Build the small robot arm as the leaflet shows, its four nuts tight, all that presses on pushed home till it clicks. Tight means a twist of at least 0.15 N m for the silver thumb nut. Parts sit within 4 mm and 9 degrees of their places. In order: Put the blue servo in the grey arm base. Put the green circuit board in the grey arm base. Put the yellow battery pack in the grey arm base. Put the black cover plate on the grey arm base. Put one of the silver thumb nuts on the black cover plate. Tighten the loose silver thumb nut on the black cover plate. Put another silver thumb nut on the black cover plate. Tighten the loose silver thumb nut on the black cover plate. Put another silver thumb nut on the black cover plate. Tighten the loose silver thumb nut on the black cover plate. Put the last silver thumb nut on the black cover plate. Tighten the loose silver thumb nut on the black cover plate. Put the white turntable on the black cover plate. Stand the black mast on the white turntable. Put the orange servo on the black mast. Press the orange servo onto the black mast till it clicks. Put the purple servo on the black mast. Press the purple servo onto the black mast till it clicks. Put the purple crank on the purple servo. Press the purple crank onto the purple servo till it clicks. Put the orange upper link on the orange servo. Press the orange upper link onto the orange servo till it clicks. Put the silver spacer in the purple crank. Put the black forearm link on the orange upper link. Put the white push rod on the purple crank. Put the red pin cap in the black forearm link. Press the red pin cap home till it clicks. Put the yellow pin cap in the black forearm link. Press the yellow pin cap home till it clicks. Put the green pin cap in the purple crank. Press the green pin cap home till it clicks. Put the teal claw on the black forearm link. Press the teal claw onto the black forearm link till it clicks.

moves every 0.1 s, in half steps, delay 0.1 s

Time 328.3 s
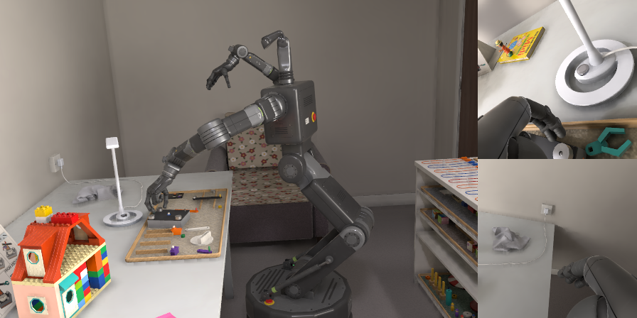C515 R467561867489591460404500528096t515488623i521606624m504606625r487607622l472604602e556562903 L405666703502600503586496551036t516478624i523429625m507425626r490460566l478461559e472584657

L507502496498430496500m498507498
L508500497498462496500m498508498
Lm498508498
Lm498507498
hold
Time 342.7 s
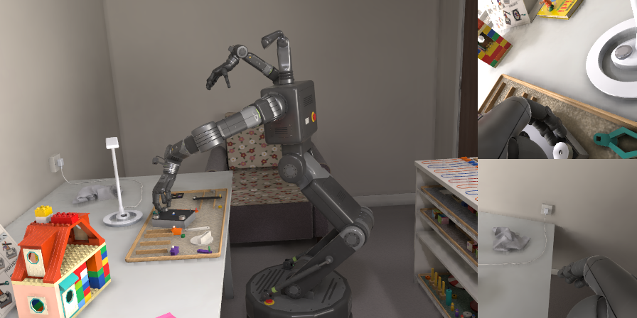C515 R467561867489591460404500528096t515488623i521606624m504606625r487607622l472604602e556562903 L411666703509600503553492584029t515474624i524429626m506432625r490460566l479461559e465588664

Lt500496500i499509499m500505500
Lt500496500i499509499m500505500
Lt500501500i499509499m500501500
Li499510499
Li498510499
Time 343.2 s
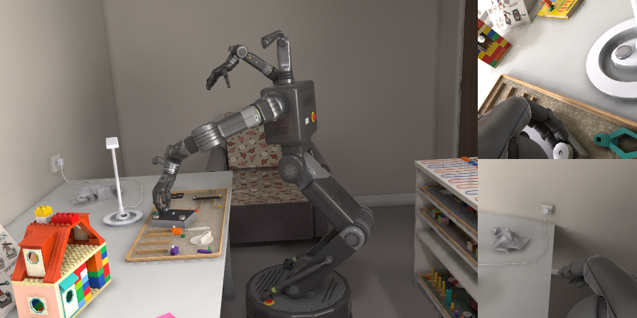C515 R467561867489591460404500528096t515488623i521606624m504606625r487607622l472604602e556562903 L411666703509600503553493584023t515473625i525434627m506436626r490460566l479461559e465588664

Li498511499
Li498512499
Li498513498
Lt500493499i497509497m500504499
Lt501486496i496511495m500507497r500500497l500500498
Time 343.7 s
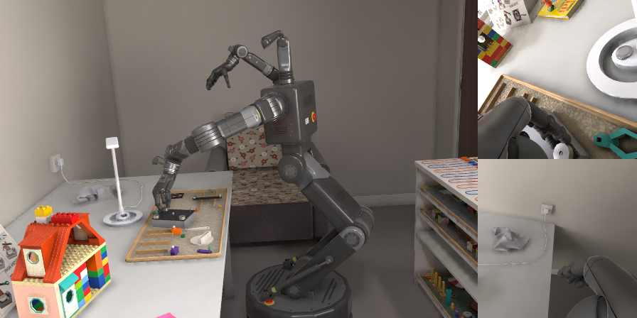C515 R467561867489591460404500528096t515488623i521606624m504606625r487607622l472604602e556562903 L411666703509600503553493584020t515474625i526441628m506436626r490460566l479461559e465588664

Lt502479494i496513494m500509496
Lt502481494r500500497l501500497
Li496515494m500509496r500500497
Li496514495l501500498
Lm499510496r500500497l500500498
hold
Lr499500497l500500498
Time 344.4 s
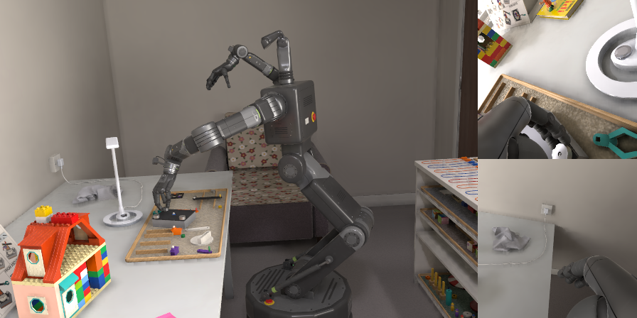C515 R467561867489591460404500528096t515488623i521606624m504606625r487607622l472604602e557562903 L411666703509600503553493584016t516471624i525441627m506438625r491460560l479461555e465588664

hold
L506498500501510499500t501482495r500499498l500499498
L506498500503524500500
L507498498503534500500
L507498498503540500500t500482494i497513495r499499499l500499499
L504498498503540500500
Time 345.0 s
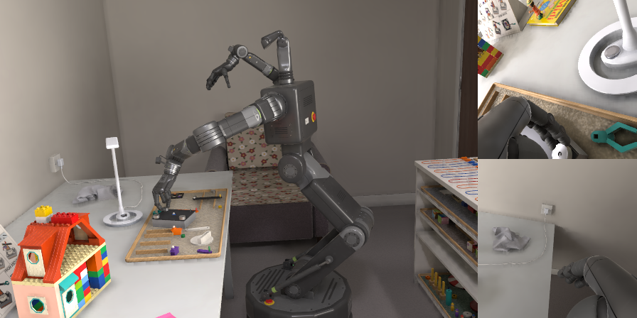C515 R467561867489591460404500528096t515488623i521606624m504606625r487607622l472604602e556562903 L411666703509600503564492576016t516470624i524442627m505438625r491459558l479460552e468587661

L504498498504540501500
L504498498504540501500t499482494i497512496r500499499l500499499
L506498497504540501500
L504498498503540500500
L504498498503540500500
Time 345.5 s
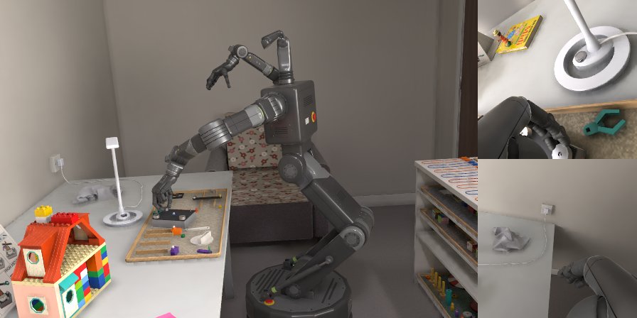C515 R467561867489591460404500528096t515488623i521606624m504606625r487607622l472604602e556562903 L411666703509600503586491549015t516471624i525442627m505438625r490458556l478458551e474584656

L503498497504538501500
L504498496503538503500
L504498496503540503500t498481494i498511496r500499500
L503498497504540501500
L501498496504540501500
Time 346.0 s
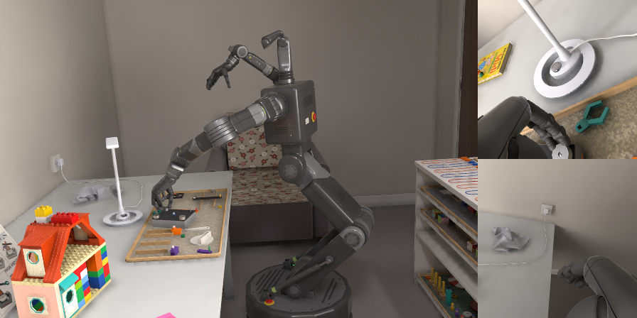C515 R467561867489591460404500528096t515488623i521606624m504606625r487607622l472604602e556562903 L411666704509600503598491517015t516471624i525443627m505438625r490458556l478458551e479581652

L501498496504540501500
L501498496503540503500i497509497
L501498496503538503500
L501498496504538501500
L500498494503540500500
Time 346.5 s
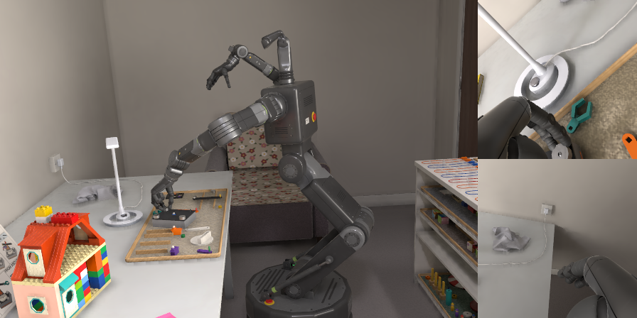C515 R467561867489591460404500528096t515488623i521606624m504606625r487607622l472604602e556562903 L412666704509600503599492486015t515471624i525443626m505438625r490457556l478458551e482579650

L500498494503540503500
L500500494503538503500
L500500494503538503500
L498498496503540503500
L498498496503540503500
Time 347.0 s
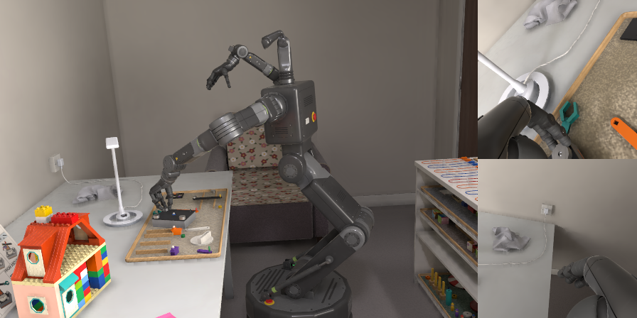C515 R467561867489591460404500528096t515488623i521606624m504606625r487607622l472604602e556562903 L412666704509600503587494451015t515471624i525443627m505438625r490457556l478458551e483579649

L498498496504540501500
L498498496504538501500
L497498497503538503500
L497498497503538503500
L496498496503540503500
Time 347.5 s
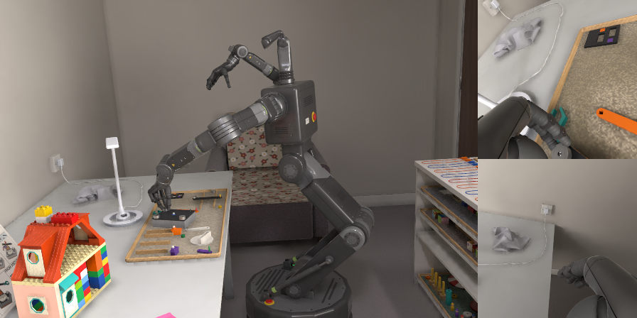C515 R467561867489591460404500528096t515488623i521606624m504606625r487607622l472604602e556562903 L412666703509600503568496427015t515471624i525443627m505438625r490457556l478458551e482580650

L496498496503540503500e479506513
L496498496503538503500
L496498499503528503500
hold
L496498499501504501500
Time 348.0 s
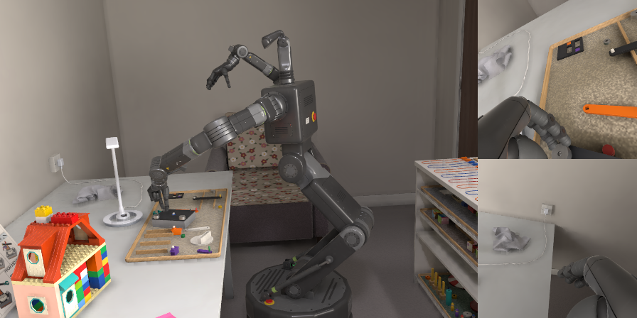C515 R467560867489591460404500528096t515488623i521606624m504606625r487607622l472604602e557562903 L412666703509600503540499408015t515470624i525443627m505438625r490457556l478458551e478582653

hold
hold
hold
L500498500500500500500
hold
hold
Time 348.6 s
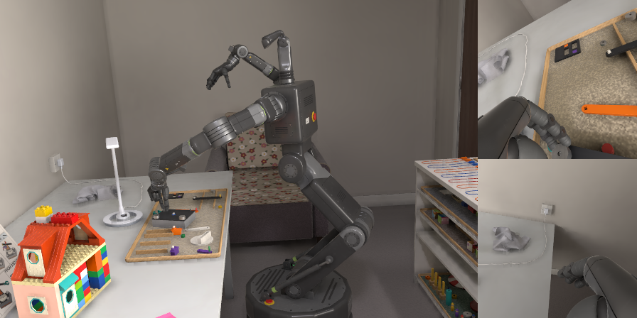C515 R468561867489591460404500528096t515488623i521606624m504606625r487607622l472604602e557562903 L412666703509600503537499407015t515470624i525443627m505438625r490457556l478458551e477582653

hold
L500498500
hold
Lt499482494i498508497m500511495
hold
Lt499484495i498507498m500510496
L500498500497500509500t500493498i499503499m500504498
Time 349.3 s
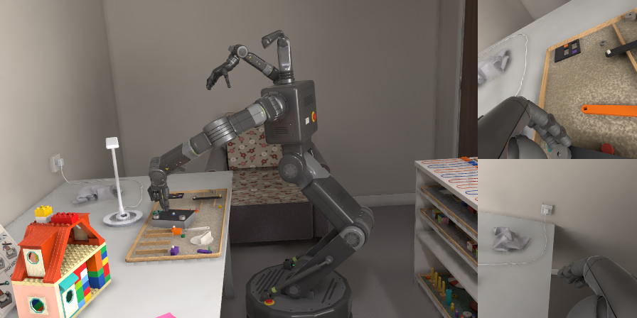C515 R467561867489591460404500528096t515488623i521606624m504606625r487607622l472604602e557562903 L412666703509600503537499407015t514470624i525443626m506438625r490457556l478458551e477582653

L499498501493498519500t501500500i500499500m499500500
L496498499495498517500t500501500i500499500m500499500
L493498496497498509500t500501500i500498500m500498500
L494498497499480501500t499502500i499499500m500498500
L496498499496458499500t499504500i499497499m500496500
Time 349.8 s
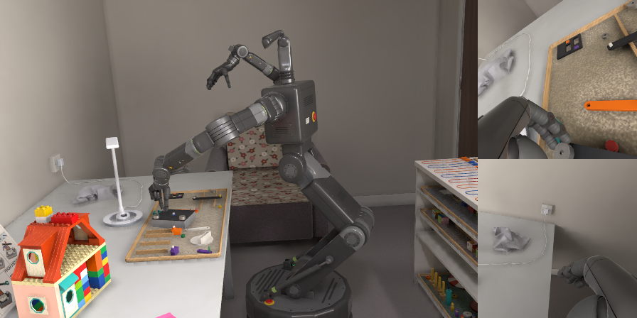C515 R468560867489591460404500528096t515488623i521606624m504606625r487607622l472604602e557562903 L411666703500600500539500408021t515473624i526439627m505436625r490457556l478458551e480581651

L500498500494446497500t500509500i498487498m500492500r500500503l500501501
L503498500496444499500t500506500i498486497m501494500r500501504l501502505
L503498503496446499500t501502500i498491498r500502507l500502504
L503498503496448499500t501498500i500499500r500501504l501502506
L500498503496448499500i500503501r500500503
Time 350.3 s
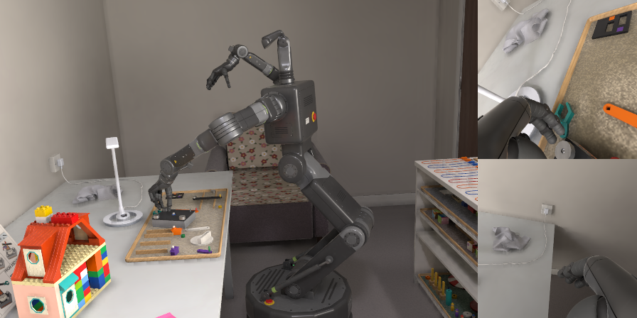C515 R467560867489591460404500528096t515488623i521606624m504606625r487607622l472604602e557562903 L411666702502600496573496432038t514480624i523425624m506428625r490458561l478460554e483579649

L499498501494444497500r500500502l501500504
L499498501494440497500r500500502l500500502
L499498501493432499500
L499498501493422499500r500501501
L499498501493414499500r500501501
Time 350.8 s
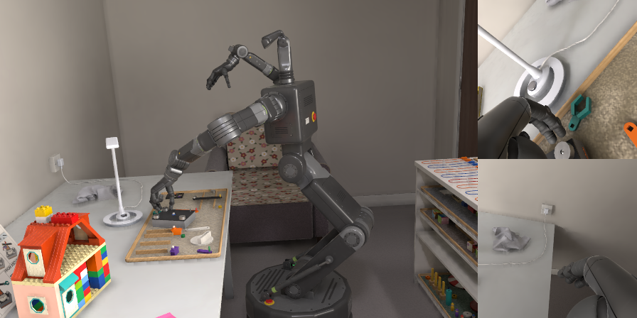C515 R467560867489591460404500528096t515488623i521606624m504606625r487607622l472604602e557562903 L411666702507600494598492483035t515478624i523428625m506428625r490459565l479461559e482580650

L499498501491412497500
L499498501490412496500e444524544
L497498500490412496500
L497498500490410496500
L500500500490410496500
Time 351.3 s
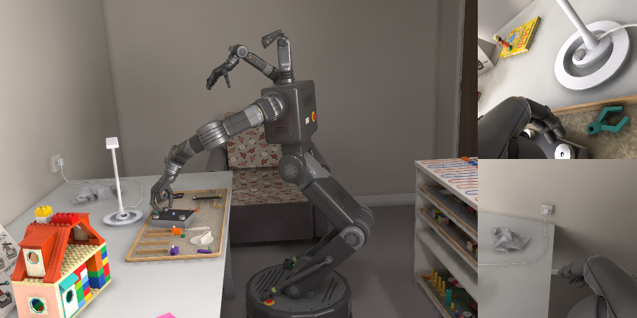C515 R467561867489591460404500528096t515488623i521606624m504606625r487607622l472604602e557562903 L411665702513599495582492557035t515478624i523428625m506428625r490460566l479461560e471585659

L503500500493430496500
L503500500497464497500
L503498500499490499500
hold
Li500501500
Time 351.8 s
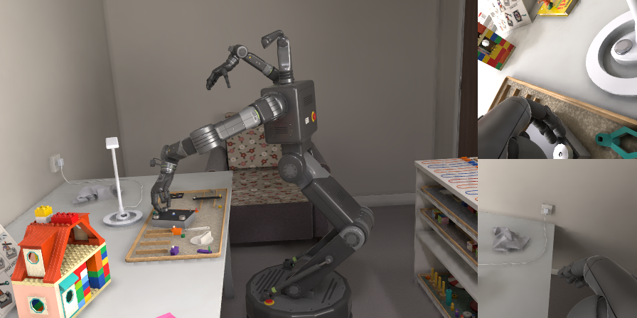C515 R467561867489591460404500528096t515488623i521606624m504606625r487607622l472604602e557562903 L411666703516599497553494585035t515478624i524428625m506428625r490460566l479461560e463590667

hold
Lt500495500i500506500m500505500
hold
Li499507500m500505500
Lt500496500i499507499m500505500
Lt500496500i499508499m500505500
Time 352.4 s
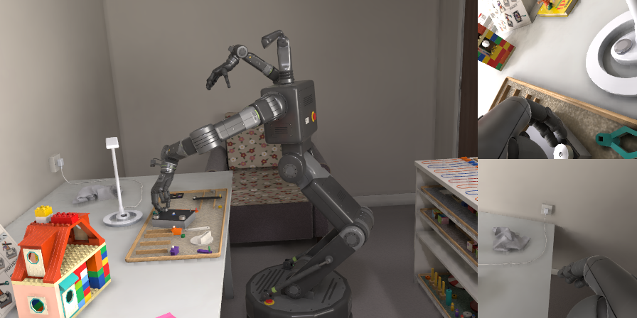C515 R467561867489591460404500528096t515488623i521606624m504606625r487607622l472604602e557562903 L411666703516599497553494584026t515474624i525431626m506434625r490460566l479461560e463590667

Lt500501500i499509499m500505500
Lm500505500
Li499509499m500500499
Li499509499
Li499509499
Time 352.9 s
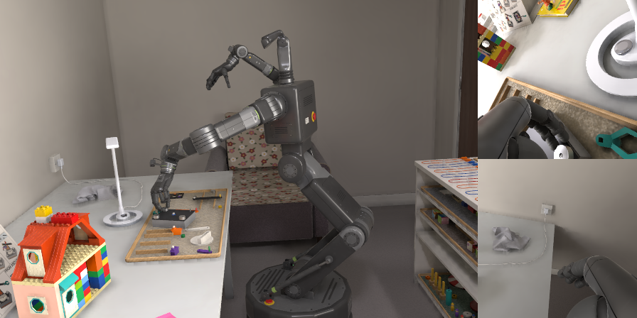C515 R467561867489591460404500528096t515488623i521606624m504606625r487607622l472604602e557562903 L410666702516599497553494584022t515475625i525437627m506438625r490460566l479461560e463590667

Li498510499
Li498510499
Lt500494499i498507498m500502500
L506500500t501486497i497510496m500506498r500500498l500499498
Lt502480495i496513494m500509497r500500497l501500497
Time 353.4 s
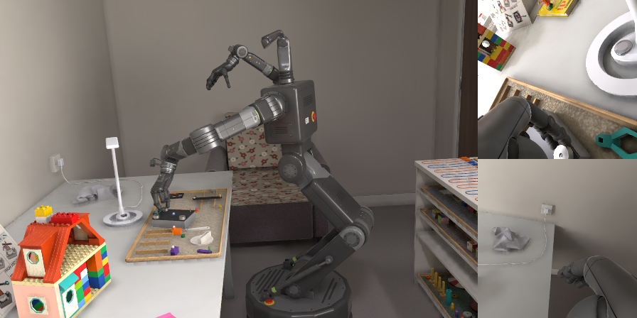C515 R467561867489591460404500528096t515488623i521606624m504606625r487607622l472604602e557562903 L410666702516599497553494584019t515474624i525442628m506437625r490460566l479461560e463590667

Li496514494r500500497l501499497
Lt502481495i496515495m499509497r500500497l501499497
Lm499510496r500500497
Lr500500497l500500498
Lr500500497l500500498
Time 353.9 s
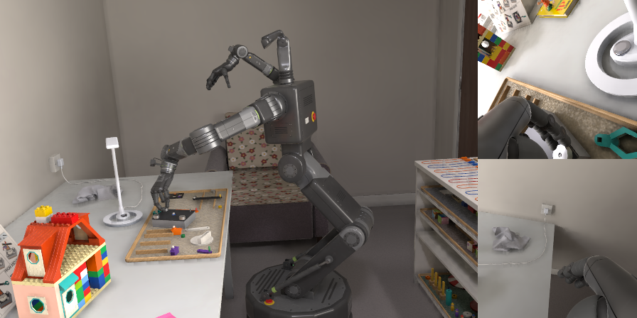C515 R467561867489591460404500528096t515488623i521606624m504606625r487607622l472604602e557562903 L410665703516599497553494584015t515471624i525443627m506438625r490460561l479460555e463590667

hold
L506500497500502497500t502482494i497513495r500499498l500499498
L507500498501514499500
L507500498504528498500e512484481
L506500497506536497500i496511495r499499498l500499499
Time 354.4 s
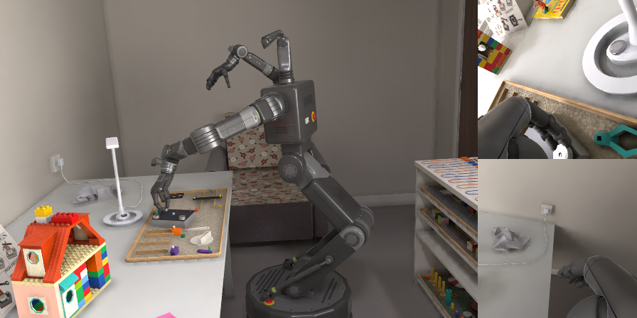C515 R467561867489591460404500528096t515488623i521606624m504606625r487607622l472604602e557562903 L410665703516599497559493581014t516471624i526444627m506438625r490459558l479459552e464590666

L504500498507538498500
L504500498507538498500
L506500497506540500500
L506500497506540500500t499482494r500499500
L506500497506538500500
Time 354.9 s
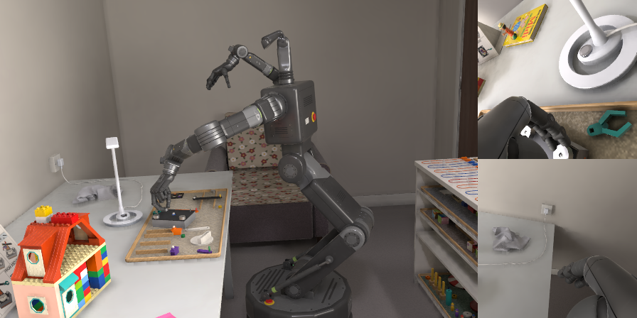C515 R467561867489591460404500528096t515488623i521606624m504606625r487607622l472604602e556562903 L410666703516599497582489556015t517471624i525443626m506439625r490458556l478458551e468586661

L504500496506538497500
L504500496506538497500
L504500496504530498500t497482494i497512496
L504500496503520500500
L504500496503514500500
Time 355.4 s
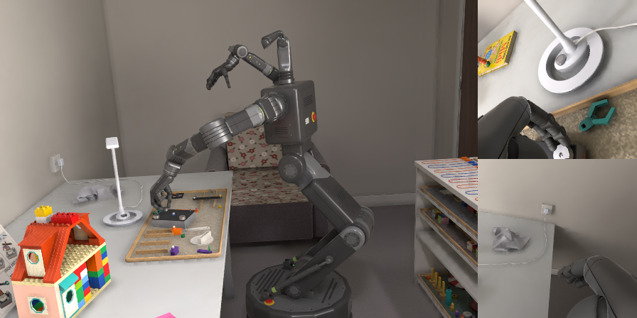C515 R467561867489591460404500528096t515488623i521606624m504606625r487607622l472604602e556562903 L411665703516599497594486529014t517470624i525443626m506439625r490457556l478458551e474584656

L504500496503512500500
L504504496501512499500t502488496m500507497
L504504496501514499500
L504504496503524500500
L504504496504532501500
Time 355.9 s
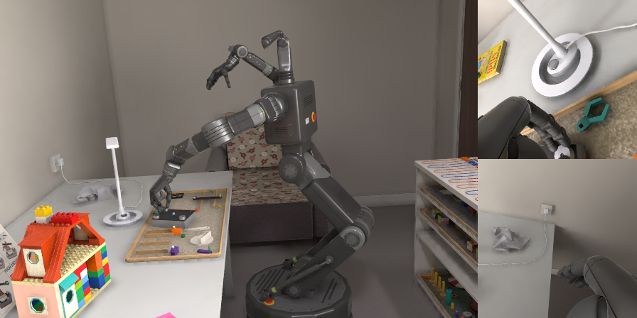C515 R467561867489591460404500528096t515488623i521606624m504606625r487607622l472604602e556562903 L411665703516599497597484518009t515466623i525444626m506440625r490457556l478458551e476583654

L504504496503528500500
L504504496503520500500
L503504497503514500500
L503504497503512500500
L504504496501512499500
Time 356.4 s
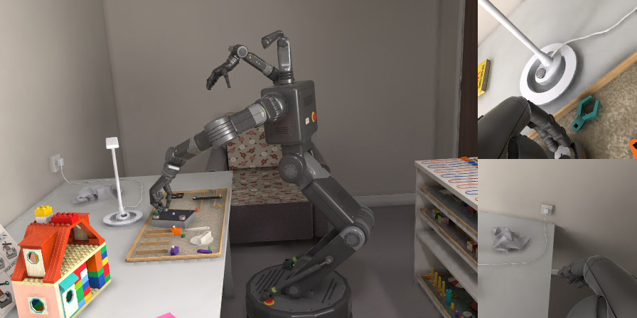C515 R467561867489591460404500528096t515488623i521606624m504606625r487607622l472604602e556562903 L411665703516599497599484498009t516466623i525443627m506440625r490457556l478458551e478581652

L504504496501516499500
L504504496503524500500t499487496i497513495
L500498500500500500500
Lt500487496
hold
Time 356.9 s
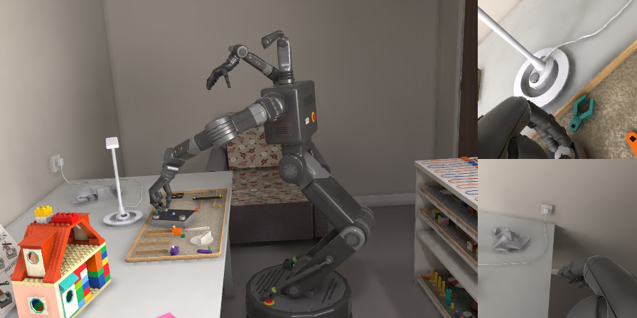C515 R467561867489591460404500528096t515488623i521606624m504606625r487607622l472604602e556562903 L411665703517599497598483491009t516466623i525444626m506440625r490457556l478458551e479581652

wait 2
Lt502487496i497510496
Lt501494499i498504499m500503499
Lt500501500i500499500m500499500
hold
Lt500502500i500499500m500498500
Lt499503500i500498500m500498500
Lt499505500i500496499m500496500
Lt499514501i500485499m500490501r500501502l501502502
Lt499516501i499486499m500492500r500502506l500501502
